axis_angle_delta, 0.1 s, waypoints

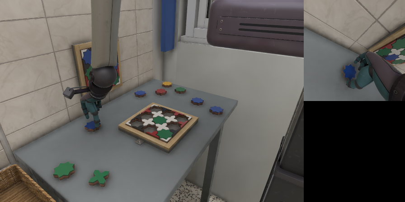R 551 161 36, 0 0 -100, 97 -22 0, 42, tips 15 8 124, 15 86 126, 6 43 74, -10 40 66, -21 39 60. Base. Camera -7 540 449, 52 -71 -47, -81 -59 -1

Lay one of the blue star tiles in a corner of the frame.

position: 0.0 0.0 -0.8; rotation: 0.33 -0.64 -0.70 0.2; gripper: 3.8; thumb: 0.0 0.4 0.0; index: 0.0 -0.4 0.0; middle: 0.0 0.0 -0.1; ring: 0.0 0.1 -0.1; little: 0.0 0.0 0.0
base: 0.0 0.0 0.0
